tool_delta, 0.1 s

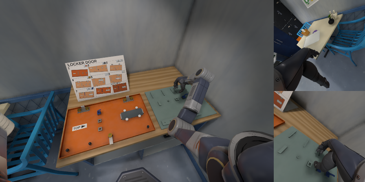R 300 543 527, 0 100 0, -27 0 96, 34, tips 15 23 124, 24 71 125, 6 72 125, -10 40 66, -22 39 60. L -607 445 -121, 0 100 0, 97 0 -25, 96, tips 15 12 123, 21 -106 124, 4 -106 125, -13 -107 122, -28 -104 102. Base. Camera 667, 0 73 68, 100 0 0

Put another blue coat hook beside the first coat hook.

R458495529500499500500t500500500i500500500m500500500r500500500l500500499 L500500500 B500500500
